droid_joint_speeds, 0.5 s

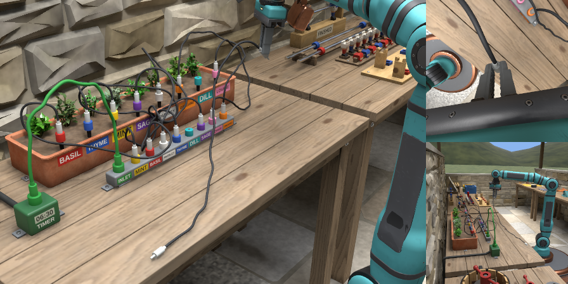R joints 17 -7 94 5 92 104, 560 -136 1091, 5 8 -100, 85 -52 0, 10. Camera -297 969 1527, 61 -65 -46, -72 -69 1

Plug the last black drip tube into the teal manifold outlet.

[-0.19, 0.06, 0.05, 0.47, -0.51, 0.47, 1.00]
